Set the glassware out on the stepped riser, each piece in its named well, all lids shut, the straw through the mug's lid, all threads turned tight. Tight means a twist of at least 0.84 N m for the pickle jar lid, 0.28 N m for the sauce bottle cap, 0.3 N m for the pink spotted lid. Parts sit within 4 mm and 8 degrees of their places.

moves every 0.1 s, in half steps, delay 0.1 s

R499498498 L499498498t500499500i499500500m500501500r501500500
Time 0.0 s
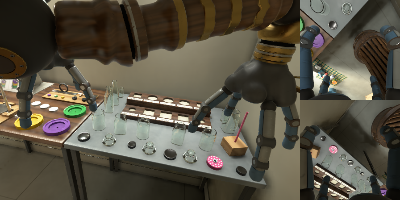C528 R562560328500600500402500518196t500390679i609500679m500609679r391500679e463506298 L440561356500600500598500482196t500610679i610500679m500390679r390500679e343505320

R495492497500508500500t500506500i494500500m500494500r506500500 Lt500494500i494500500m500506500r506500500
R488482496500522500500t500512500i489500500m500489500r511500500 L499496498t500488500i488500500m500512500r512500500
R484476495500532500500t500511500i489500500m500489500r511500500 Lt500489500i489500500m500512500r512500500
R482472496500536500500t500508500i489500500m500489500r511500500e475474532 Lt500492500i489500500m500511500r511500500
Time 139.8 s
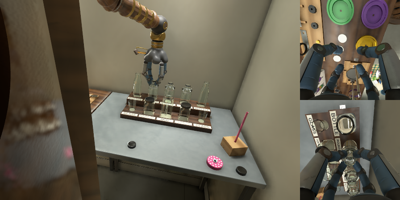C528 R515582464500600500587500550030t500476680i523500679m499526680r474500679e459478382 L379581428500600500565500424059t500539679i540500679m500461679r461500679e314501347

Rt500492500i508500500m500509499r491500500
Rt500489500i511500500m501510499r488500500
Rm501508500r491500501
Rr497500501
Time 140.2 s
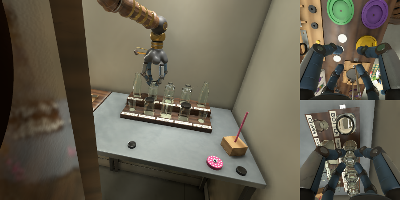C528 R515582464500600500587500550044t500469679i530500679m499532678r467500678e459478381 L379581428500600500566500424059t500539679i540500679m500461679r461500679e314500346

hold
hold
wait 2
R503496497
hold
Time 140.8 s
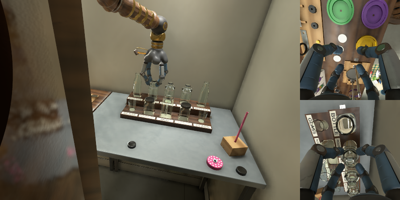C528 R515582464500600500587500550052t500464679i535500679m500536679r464500679e459478381 L379581428500600500565500424059t500539679i540500679m500461679r461500679e314500347

R501484496
R499466492
R496456482500496500500e482474498
R494460468500494500500
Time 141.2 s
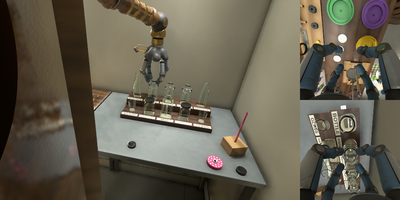C528 R515579463500600500587500550052t500464679i535500679m500536679r464500679e457477381 L379581428500600500565500424059t500539679i540500679m500461679r461500679e314500346

R489474453500492500500
R487492435500490500500
R481512420498486501500e453512455
R479530406498484501500e453520448
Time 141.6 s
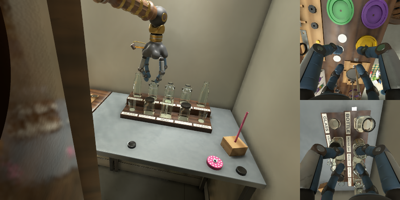C528 R512574451500600501583500556052t500464679i535500679m500536679r464500679e448474375 L379581428500600500565500424059t500539679i540500679m500461679r461500679e314500346

R477544400498482501500e454528439
R476552398498482501500e457534434
R476556396500482500500e460536431
R476558396500482500500e463536428
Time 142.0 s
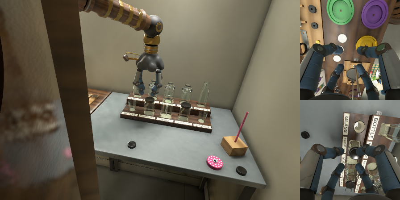C528 R506584430500600501574500567052t500464679i535500679m500536679r464500679e437479362 L379581428500600500565500424059t500539679i540500679m500461679r461500679e314500347

R476556398498482501500e467536427
R476558398497482499500e473538425
R476558398498482501500e474534422
R476558396498482501500e478532421
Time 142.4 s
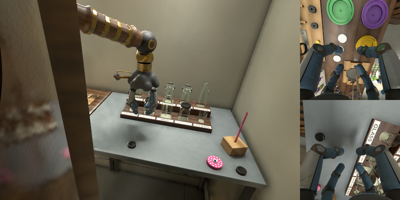C528 R500596408500600500564500577052t500464679i535500679m500536679r464500679e429487344 L379581428500600500565500424059t500539679i540500679m500461679r461500679e314501347

R476558398498484501500e479530418
R478556402500484500500e483526419
R480546416500486500500
R485536436498488501500
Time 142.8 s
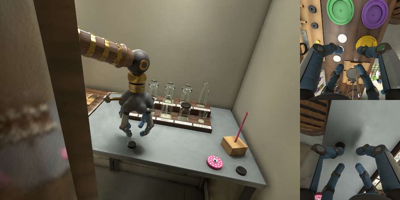C528 R495609386500600500554499584052t500464679i535500679m500536679r464500679e425494326 L379581428500600500565500424059t500539679i540500679m500461679r461500679e314501347

R492522458498492501500
R498508482
hold
hold
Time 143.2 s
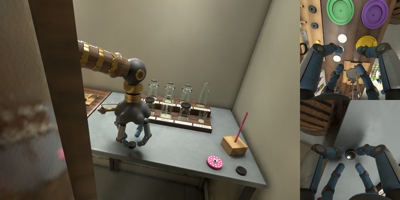C528 R493613379500600500550500587052t500464679i535500679m500536679r464500679e424496317 L379581428500600500565500424059t500539679i540500679m500461679r461500679e314500347

hold
hold
R499514498t500503500i498500500m500498500r503500500
R500526500t500505500i496500500m500496500r505500500
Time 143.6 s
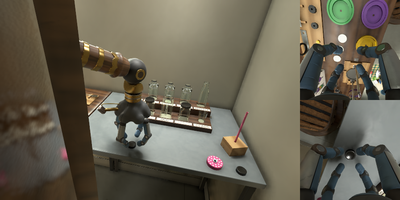C528 R493613379500600500550500586052t500464679i535500679m500536679r464500679e424496318 L379581428500600500565500424059t500539679i540500679m500461679r461500679e314500347

R502526499t500505500m500495500r505500500
R501518497t500505500i496500500m500495500r506500500
R501510497t500505500i496500500m500495500r506500500
Rt500505500i496500500m500495500r506500500
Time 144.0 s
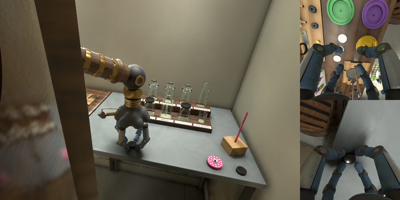C528 R493618380500600500550500586040t500471679i531500679m500531679r470500679e425499318 L379581428500600500565500424059t500539679i540500679m500461679r461500679e314500347

Rt500505500i495500500m500495500r505500500
Rt500505500i495500500m500495500r506500500
Rt500500499i495500500m500499500r506500500
Rt500502499i499500499m500498499r503500499
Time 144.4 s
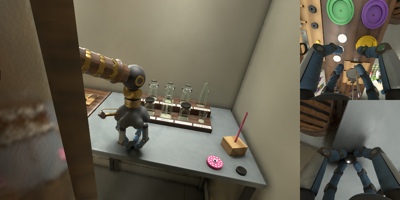C528 R493618380500600500550500586032t500476680i527500679m500527680r475500680e425499318 L379581428500600500565500424059t500539679i540500679m500461679r461500679e314500347

Rt500505498i494500497m500493497r506500497
R501500497t500508497i491500495m500489495r510500494
R502486499
R501468508503496501500
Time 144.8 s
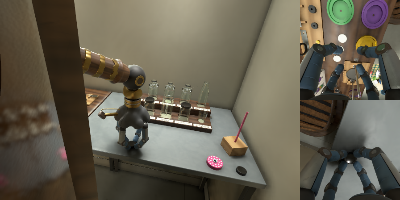C528 R493618379500600500550500586030t500476679i526500679m501526679r476500679e425499318 L379581428500600500565500424059t500539679i540500679m500461679r461500679e314501347

R501452534504488501500m499491496r508500496
R501442561504478499500
R501438584506470498500
R501436597508466497500
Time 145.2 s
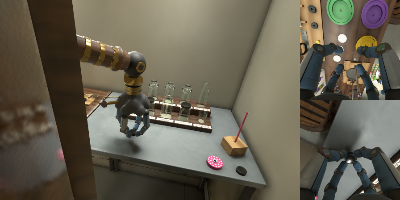C528 R493607389501600502540498592030t500476679i526500678m500526679r476500679e425497319 L379581428500600500566500424059t500539679i540500679m500461679r461500679e314500347

R502434601509464497500e513502538
R500434601509464497500e514500542
R500434599509466497500e517500543
R500434599509464495500e518500547
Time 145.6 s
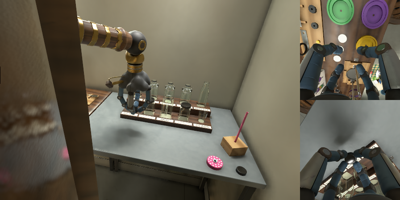C528 R493593412502600508513492599030t500476679i526501678m500526679r476500679e427497327 L379581428500600500565500424059t500539679i540500679m500461679r461500679e314501347

R502434601509464495500e519498551
R502434601509466495500e522496554
R500434601511466494500e522492554
R500436599510464492500e525490555
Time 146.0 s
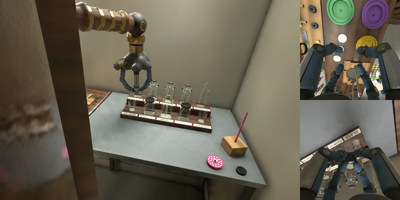C528 R492578435503599514486486598030t500477679i526501678m500526679r476500679e431497338 L379581428500600500566500424059t500539679i540500679m500461679r461500679e314500347

R502436599508464493500e526488559
R501440597508466493500e529486560
R501458586508470493500e528488552
R500480570508476493500
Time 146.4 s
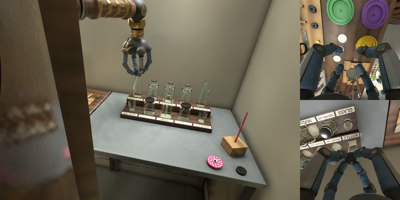C528 R492566457504598520460483590030t500477679i526501678m500526679r476500679e437494350 L379581428500600500566500424059t500539679i540500679m500461679r461500679e314501347

R500506544507484496500
R501522523504490499500m501490495
R502520506
R501508497503500501500
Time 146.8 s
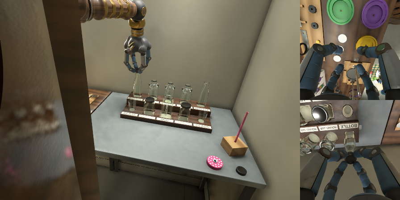C528 R492567466505597523450483585030t500476679i526500678m501526679r476500679e442494356 L379581428500600500565500424059t500539679i540500679m500461679r461500679e314501347

hold
hold
R503506497
R503512497
